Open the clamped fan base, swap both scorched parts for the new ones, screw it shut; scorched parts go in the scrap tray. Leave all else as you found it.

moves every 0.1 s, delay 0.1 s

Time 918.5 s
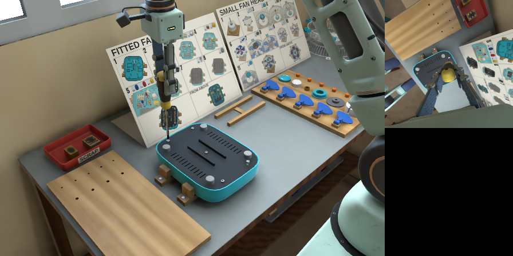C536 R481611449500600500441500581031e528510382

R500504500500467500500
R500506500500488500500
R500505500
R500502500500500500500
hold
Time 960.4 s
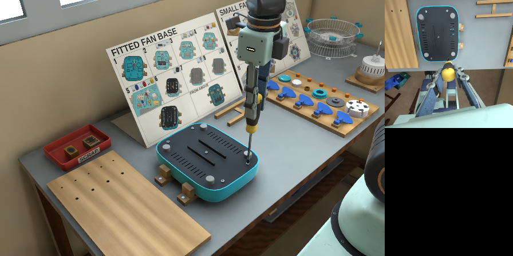C536 R532613425500600500566500575031e555493356

R499502499500560500500
R499502499501560500500
R499502500500559500500
R499502500500560500500
R499502500500558500500
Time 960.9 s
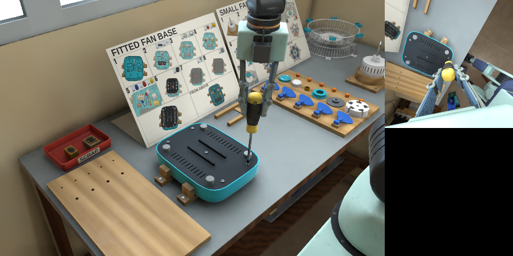C536 R531613425499600499597501477031e552493355

R499502500500560500500e489502497
R499502501500560500500
R499503501500559499500
R499503501500558499500
R500502501500559500500
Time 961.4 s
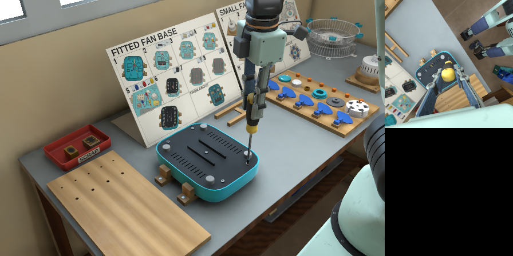C536 R531613425499600500514500401031e546494354

R500502501500555500500e479506493
R500498500500535499500
R499495499500509499500
R500495499500479500500
R501497500500455500500
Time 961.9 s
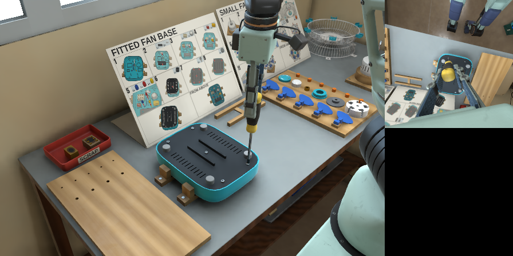C536 R530612425500600500468500405031e541495351

R501499499500444500500
R500499499500442500500
R501500499500442500500
R501500499500442500500
R501500499500442500500
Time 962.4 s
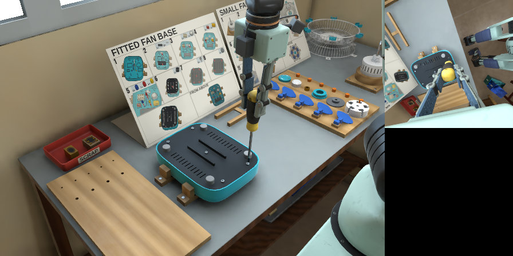C536 R531611425500600500566500425031e550493354

R502499500500443500500
R502500500500442500500
R501500500500442500500
R501500500500441499500
R501499501500442499500
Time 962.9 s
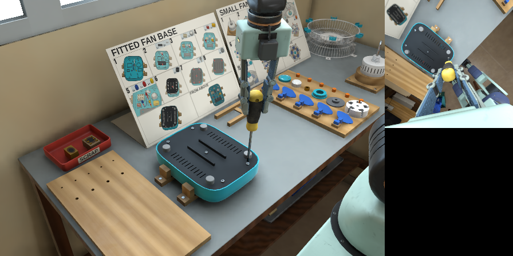C536 R532611425499600500597501523031e554493355

R501500501500443500500
R501500502500442500500
R501500502500442500500
R500499502500442499500
R499500501500442499500
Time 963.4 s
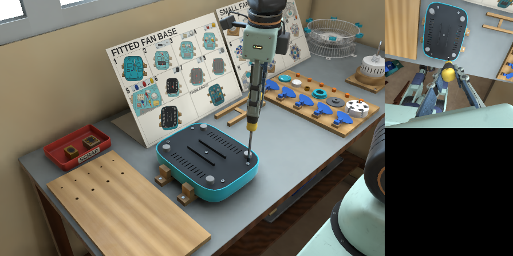C536 R532611425500600500526500597031e556493356

R499500501500441500500
R499500501500443500500
R499499501500442500500
R499500501500441500500
R499502501500446500500
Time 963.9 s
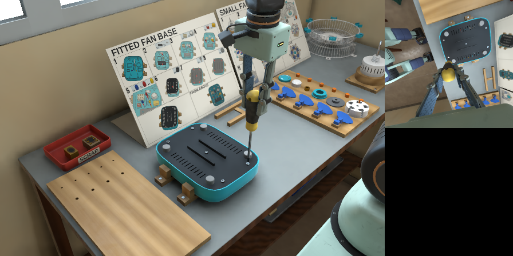C536 R532611426500600500427500568031e557493357

R499505500500466500500
R500506500500487500500
R500504500
hold
hold
R501502500500525500500e495501498
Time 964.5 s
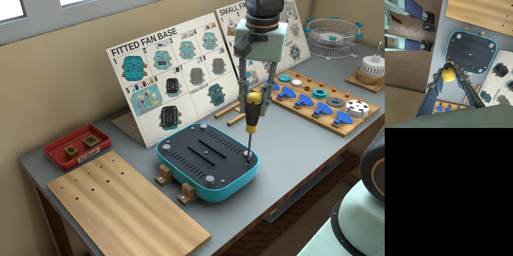C536 R531613426500600500405500532031e556493358

R501502500500550500500
R501502499500559500500
R501502499500559500500
R501502498500560500500
R500502498500561500500
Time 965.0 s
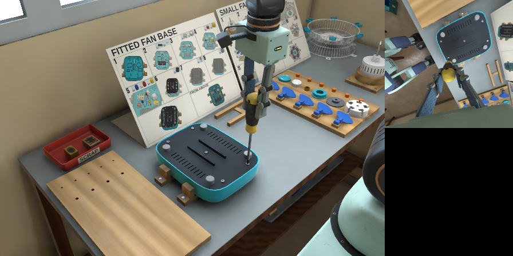C536 R532613426500600500466500594031e554493357

R500502498500560500500
R500502499500556500500
R500502499500536500500
hold
R500502500500503500500
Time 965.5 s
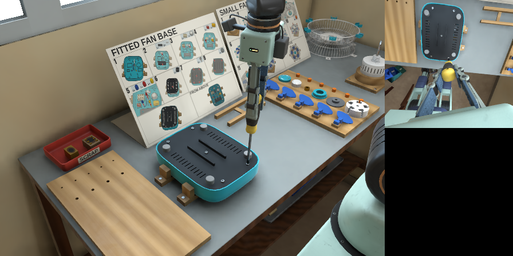C536 R532613425500600500549500587031e554493356

hold
R500502500500505500500
R500502499500523500500e495500498
R500502499501538500500
R499502499500530500500
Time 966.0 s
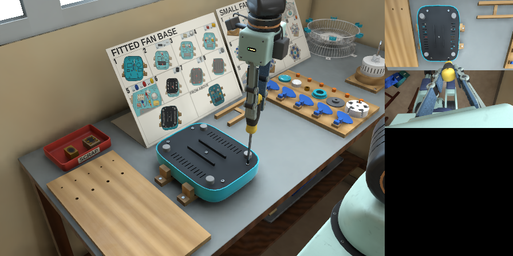C536 R532613425500600499561501579031e553493356

R500502500500513500500
hold
hold
R500501500500497500500
R500499500500492500500
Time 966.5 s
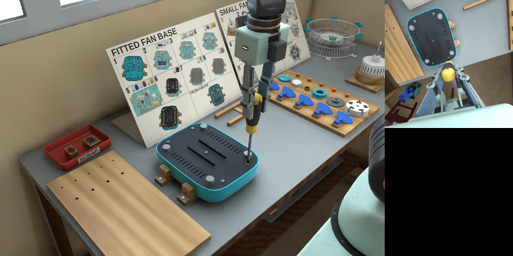C536 R532613425500600500578500562031e553493356

R500496500500494500500
R500492500500498500500
R500485500
R500478502500499500500
R501469509500492500500
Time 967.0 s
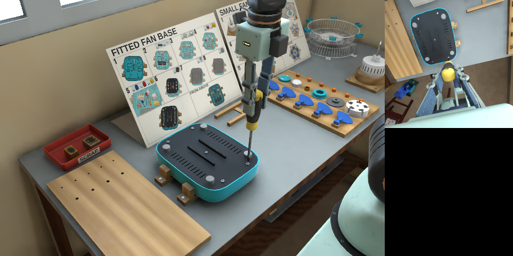C536 R532610425500600500573500568031e555492355

R501465518500484500500
R501469533500472499500
R501477546500461499500
R501482552500457500500
R502483554500455500500
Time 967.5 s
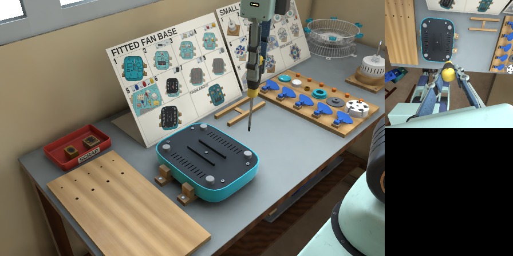C536 R532594438500600499541500591031e552493358

R503483553501454500500
R502483552501455500500
R502483550501457501500
R502485545501462501500
R501488534501471500500e497516528
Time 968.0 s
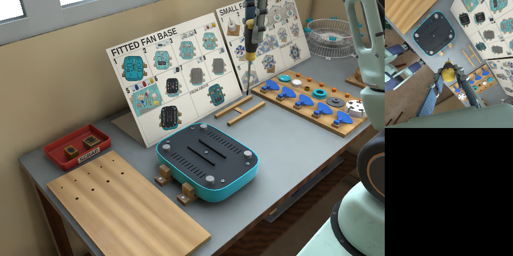C536 R534584469500600499453501588031e543505385

R500493522501480500500e497511517
R500496510501490500500e499505507
R501499503501497500500
hold
hold
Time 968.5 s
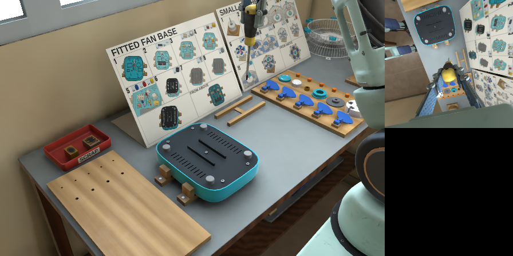C536 R535581477501600500433501574031e542508390

hold
R500499500 B500498500
B500496500
B499492500
B499489500
